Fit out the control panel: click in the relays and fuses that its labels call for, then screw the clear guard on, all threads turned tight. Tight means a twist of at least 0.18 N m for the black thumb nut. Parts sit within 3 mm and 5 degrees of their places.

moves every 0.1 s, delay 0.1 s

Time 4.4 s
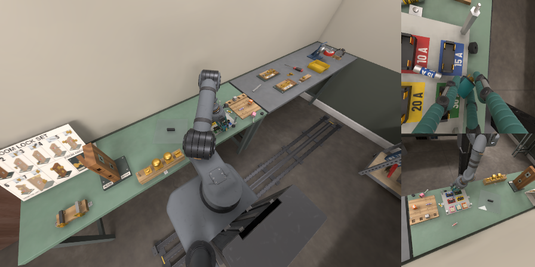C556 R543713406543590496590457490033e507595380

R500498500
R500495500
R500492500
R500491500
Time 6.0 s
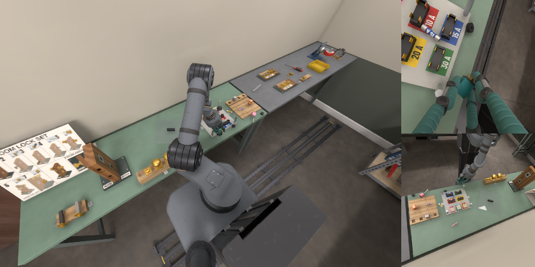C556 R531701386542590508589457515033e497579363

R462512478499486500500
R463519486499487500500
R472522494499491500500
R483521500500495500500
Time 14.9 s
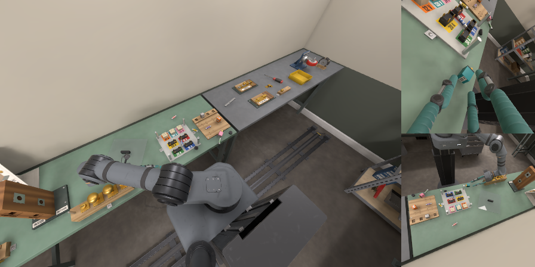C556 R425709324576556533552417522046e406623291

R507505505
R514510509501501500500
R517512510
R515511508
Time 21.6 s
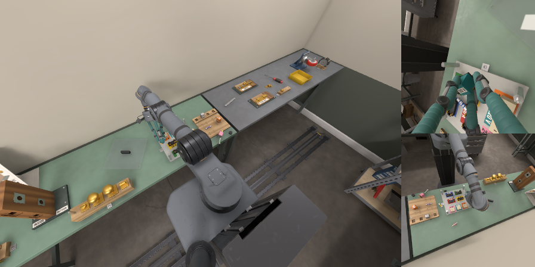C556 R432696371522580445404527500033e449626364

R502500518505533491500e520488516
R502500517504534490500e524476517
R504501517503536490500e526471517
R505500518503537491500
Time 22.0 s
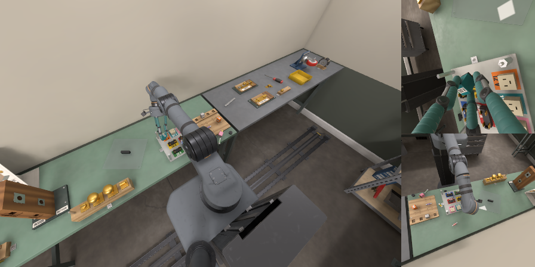C556 R433696378505582443421539547033e458621371

R506499518501537490500
R507499518500536490500
R508500517499536490500
R509500517498537490500
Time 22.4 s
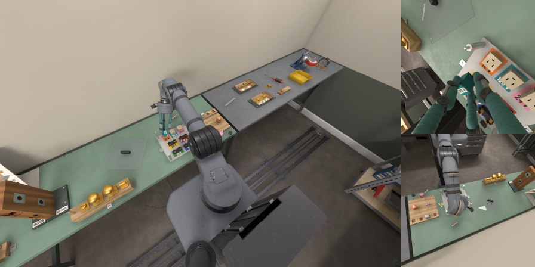C556 R436696386486583446464547581033e468611378

R510501516497537491500
R510502516496537491500
R511504517496537491500
R511507517495536491500
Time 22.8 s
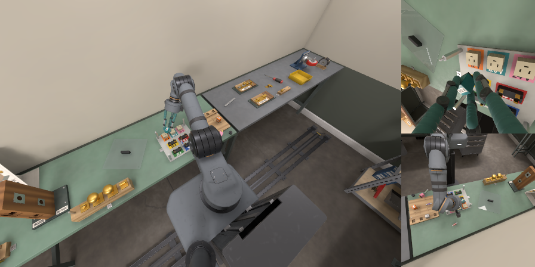C556 R441697393468583454520553582033e477602381

R512510516493536492500
R512513515493534494500
R510516512494527495500
R506515507496518497500
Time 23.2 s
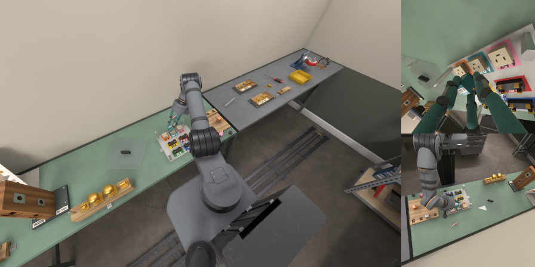C556 R446702400456583466563556554033e485600382

R502508504499508498500
R501502501
hold
hold
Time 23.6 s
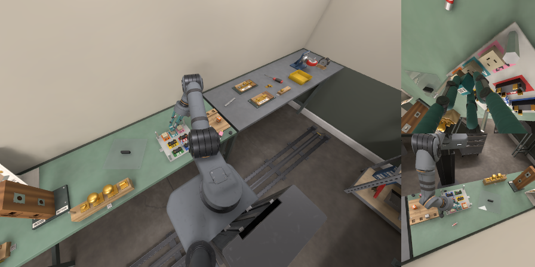C556 R447705401454583469570555546033e487602383

hold
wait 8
R499500501501500501500
R498499502
R498500501
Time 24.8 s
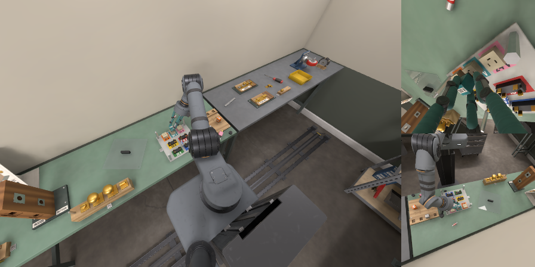C556 R447705402453583470569556546033e487602383

R499502500
R500504500
R500505501
R500506500
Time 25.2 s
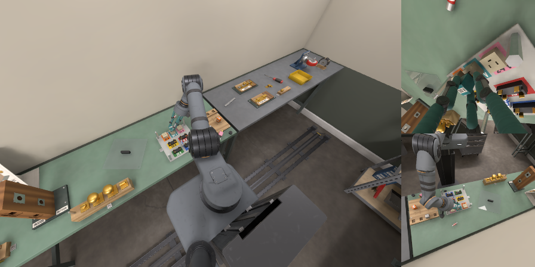C556 R446706402453583470569556546033e487602383

R500506500
R500506500
R500508500
R500510500
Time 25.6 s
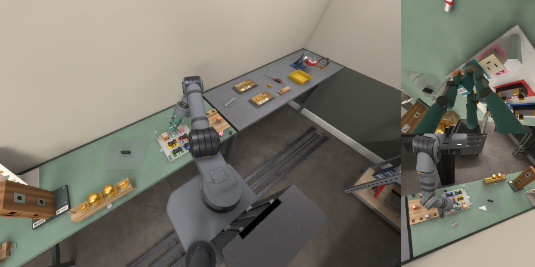C556 R446707402453583470569556546033e487605384

R499511500
R499513500
R499514500
R499516500
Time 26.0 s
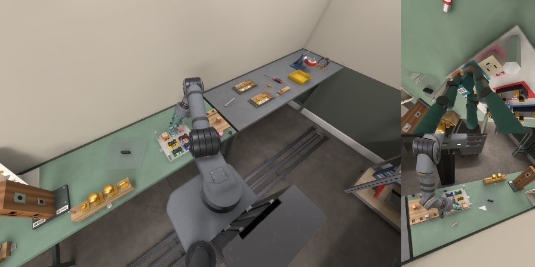C556 R446708403452582469568557546033e487607385

R499518500
R499517500
hold
hold
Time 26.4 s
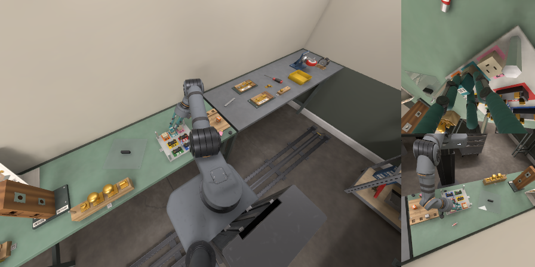C556 R446709403451581469568558545033e487608385

R500510500
R500505500
R500501500
R500499500
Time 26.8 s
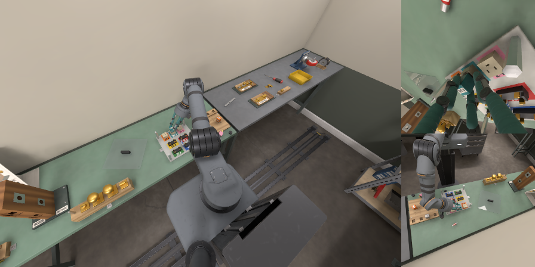C556 R446709402452582469568557545033e488607384

hold
R500499500
hold
hold
R500499500501499500510
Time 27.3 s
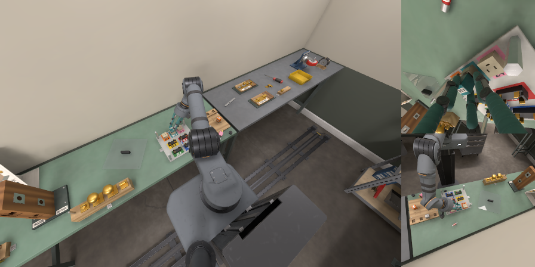C556 R446709402453583470569556546033e487606383

R500499500501499500508
R500499500
hold
hold
hold
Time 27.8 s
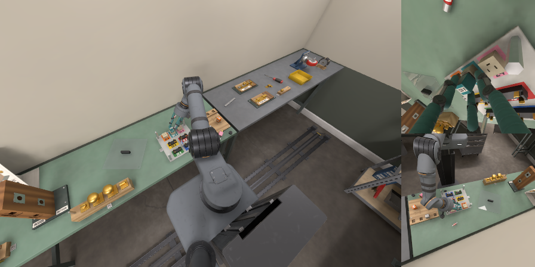C556 R446709402453583470569555547041e487605383

R504487501501496501500
R507474502504490502488
R507475499510477505500
R505483494514465508500
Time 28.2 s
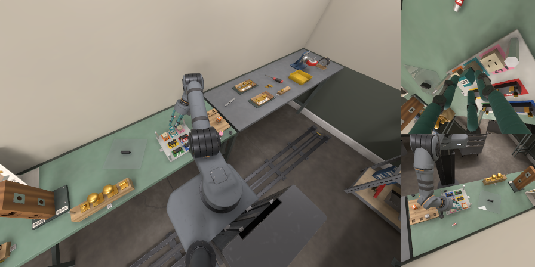C556 R448702402455584469561554557038e488601383

R504491493515459509500
R505495494515458510500
R505497493514458511500
R505498493513458512500
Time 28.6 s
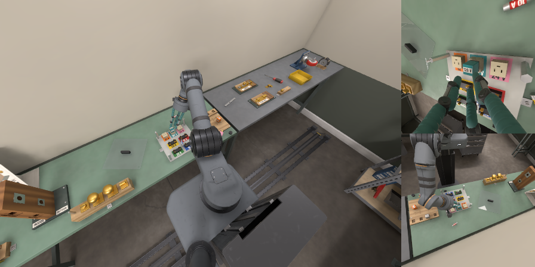C556 R450698399464586464507541591029e486596382

R504499493512457512500
R504500494511457512500
R505500494510458513500
R505499493509458513500
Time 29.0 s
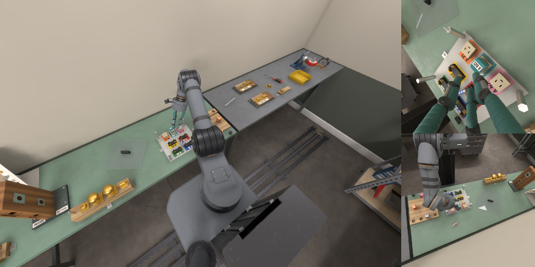C556 R452697397474587459443520580029e484597382

R505498493507457513500
R504498493506457514500
R505499493505457515500
R505499494504457515500
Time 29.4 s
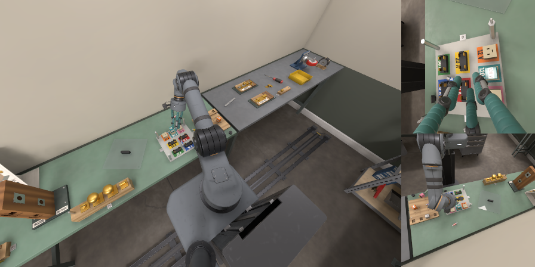C556 R454696394484588455404497529029e482598381

R505499494503458515500
R504499493502458516500
R505499493501457516500
R505499493500457516500
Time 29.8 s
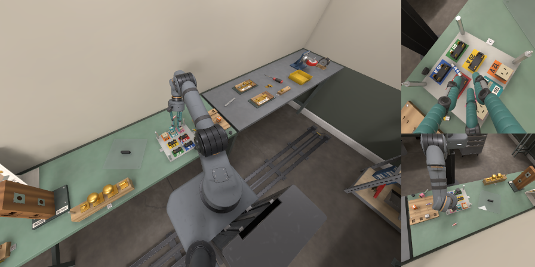C556 R456696391494587452410474465029e479599381

R504499493498458517500
R504499493497458517500
R505500494496458517500
R505503493495458517500
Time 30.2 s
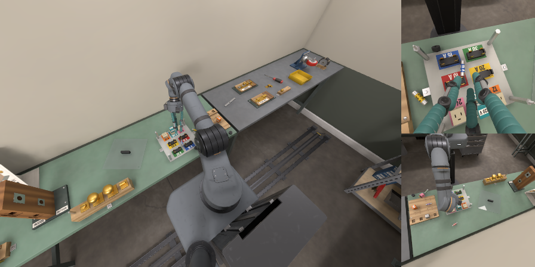C556 R458695388505586449458456421029e477601380

R505509491495459517500
R505515490494462516500
R506521487496475510500
R505523486498489504500
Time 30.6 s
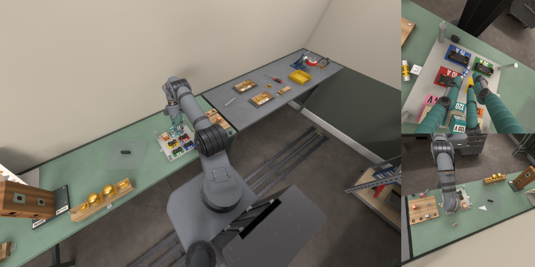C556 R461700384514584448518446418029e473606379

R504514491
R501504497
R500500500501500500500
hold
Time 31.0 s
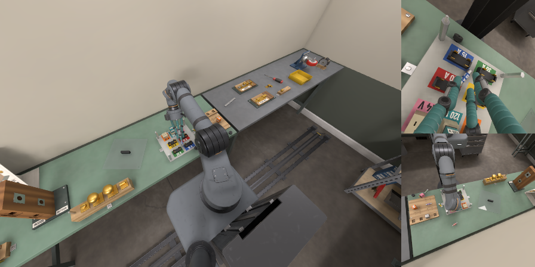C556 R462705381516584448524445420029e472608378

hold
R502509495
R503517490500500501500
R503518489
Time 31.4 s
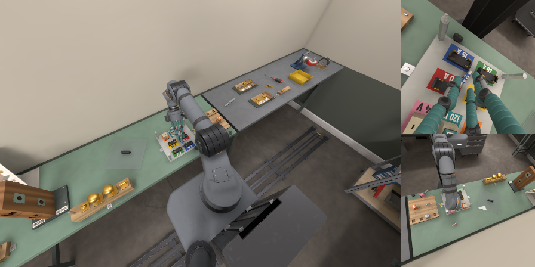C556 R462708379516584448524446419029e472608378

R503515490
R502512492
R501509495
R501505497
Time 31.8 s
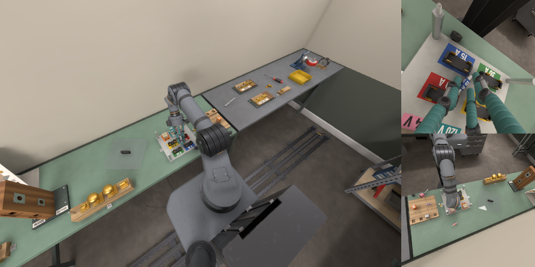C556 R463714375515584448525446419029e472610378

R501502499500500500491
R500501500
R500502500500500500473
hold
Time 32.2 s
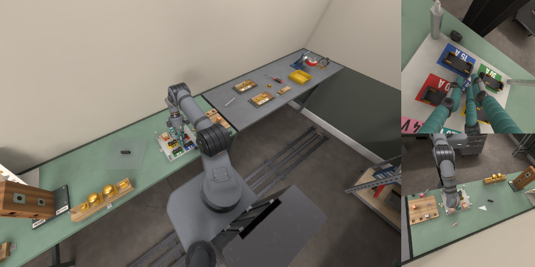C556 R464715375515584448525446419019e472611378

R501501500
hold
hold
hold
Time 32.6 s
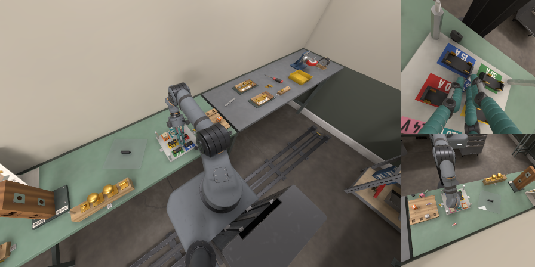C556 R464716375515584448525446419017e472611378

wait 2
R500498500
R500495500
R499492500
R500491499
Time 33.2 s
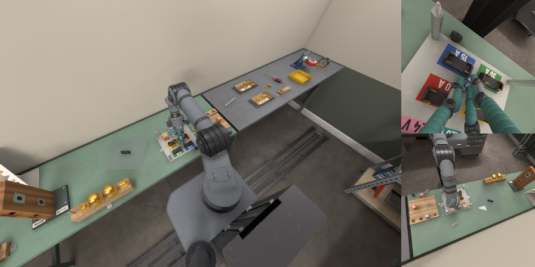C556 R464715375515584448525446419016e472610378

R500494499
R500498500
hold
hold
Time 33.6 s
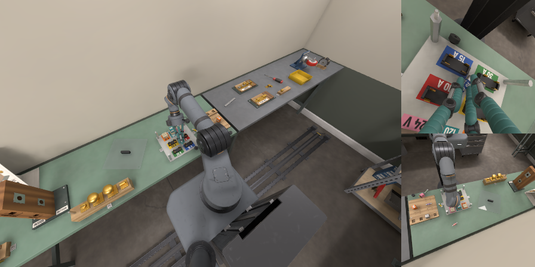C556 R464712375515584448525446419016e472607378

hold
hold
R502490500500506500500
R504482499500513500500
R506482498500520500500e526479504
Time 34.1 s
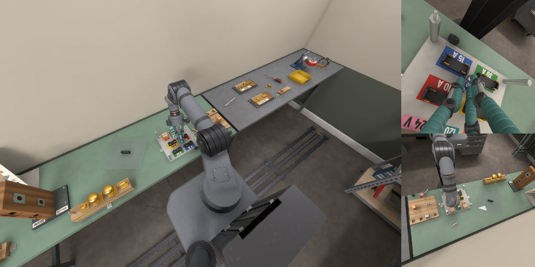C556 R464711375514584448522446419016e474605378

R508488497499526500500
R508492498499528500500
R507494498500527500500
R504497498500517500500
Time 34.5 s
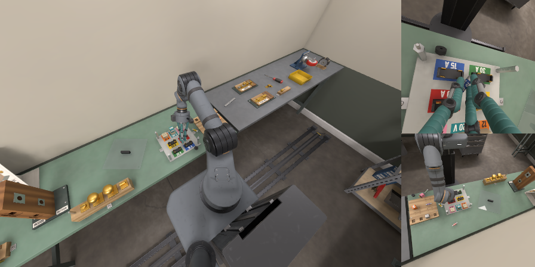C556 R467705374494584446492446416016e486597380

R502499499
hold
R499500500500500500514
R500500500
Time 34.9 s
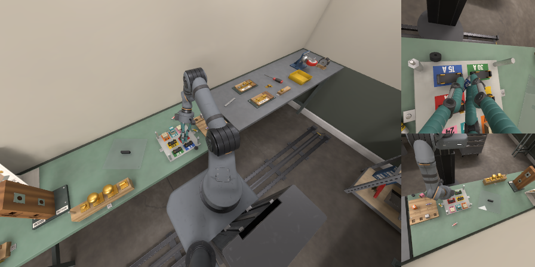C556 R468704373486584448479446418016e491594380

hold
hold
hold
R500494501
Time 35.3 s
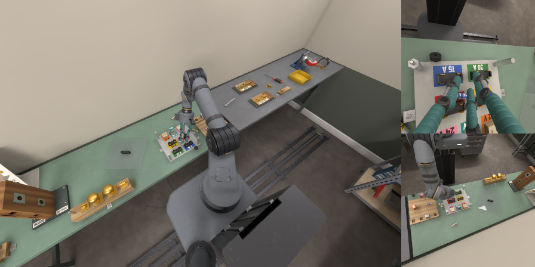C556 R468704373486584448479446419030e491594380

R501486503
R502480505
R502478506
R501479506
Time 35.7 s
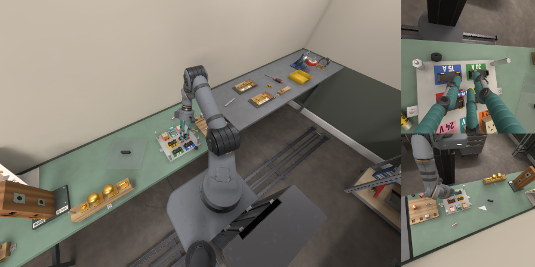C556 R468699375486584448479446418030e492590379

R501482505
R501488503
hold
hold
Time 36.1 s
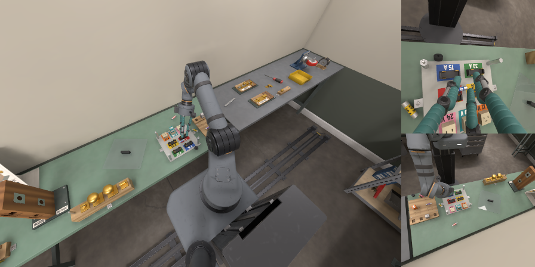C556 R469691377486584448479446418030e493585378

R501502503504492503540
R503504506508482507540
R505505508511475509540
R507505510513471510538
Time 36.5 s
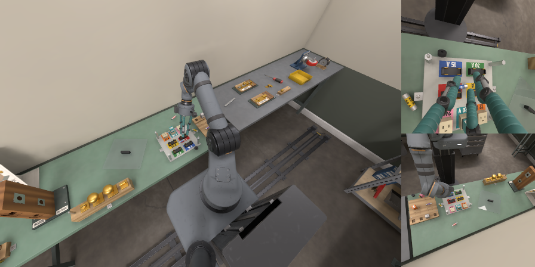C556 R470692378488587451493450413034e493584377

R507505511514469510500
R507506511514468509500
R506506510513467507500
R506505510512467506500
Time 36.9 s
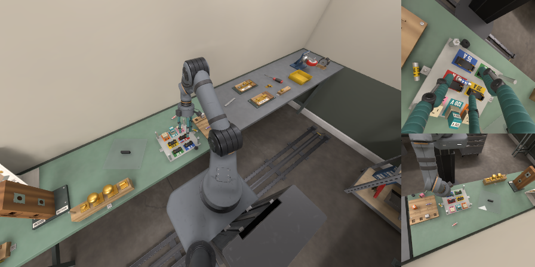C556 R473694383494594466540471413068e492579374

R506505511512467505500
R507505511512466503500
R506505511511466501500
R506505510510466500500
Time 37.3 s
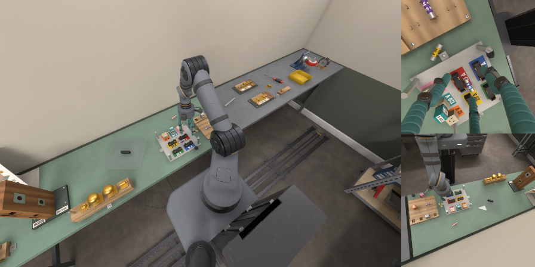C556 R475696387500599483581490442072e491576370

R507505510509466499500
R507505511509466498500
R506505511509466496500
R506505511509466494500
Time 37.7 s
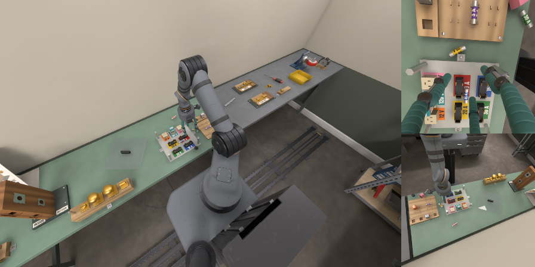C556 R478699392506600499599494489072e490575367

R506504511508466493500e498503490
R506504510507466492500
R507505511507466490500
R507505511507467489500
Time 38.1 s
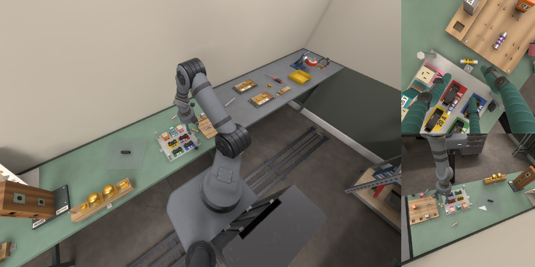C556 R481701397512598516590482540072e488576363

R506504511507467488500
R506505511506468488500
R505507511505475490500
R505510509503483492500
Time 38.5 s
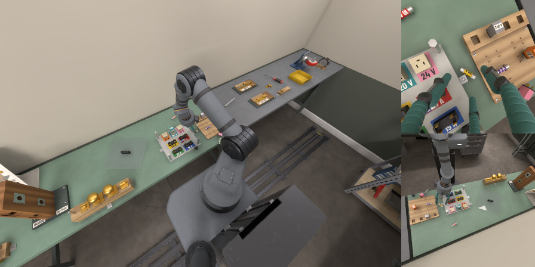C556 R484703402517593533555463575072e488581359

R503507506502491495500
hold
hold
hold
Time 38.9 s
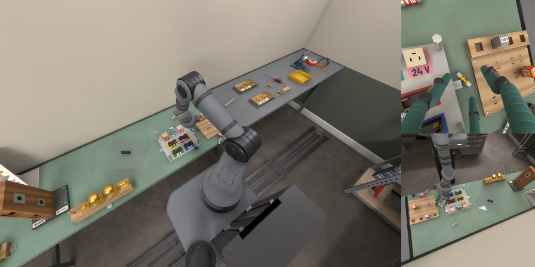C556 R485706404518590539539457581072e488585358

R503509504
R505517508
R506519508
R504516507
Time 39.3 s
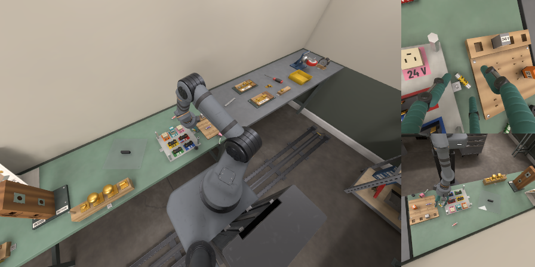C556 R486709406519590539540457581072e488589360

R503513505
R502509504
R501505502
R501503501500499500491
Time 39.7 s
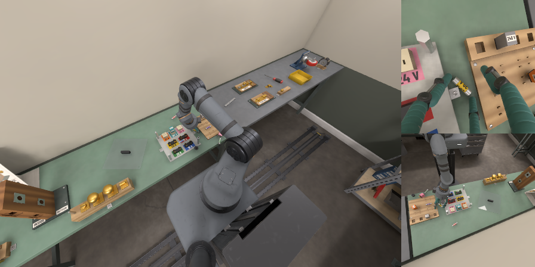C556 R488715408518590539540457581072e489594362

R500502500
R500502500500500500460
R499501501500500500460
R499500501500500500460
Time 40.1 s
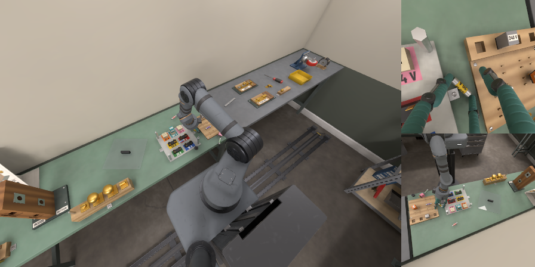C556 R488716409518590539539457581061e489595362

R499500500500500500460
R500500500500500500460
hold
hold
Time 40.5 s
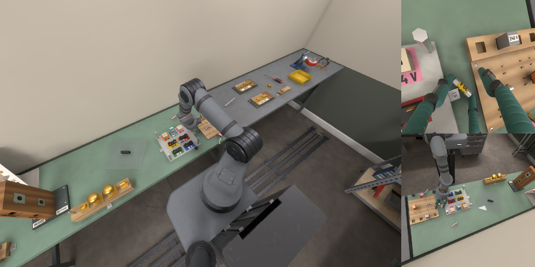C556 R488716409518590539539457581059e489595362

hold
R500498500
R500495500
R500492500
R501492500
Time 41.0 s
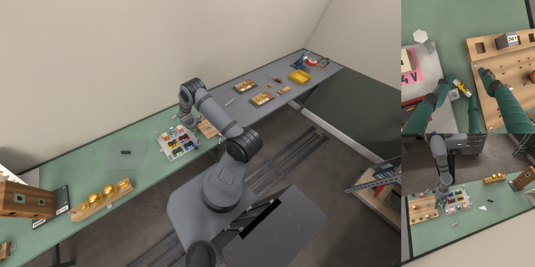C556 R488715409518590539539457581059e489594362

R500495500
R500498500
hold
hold
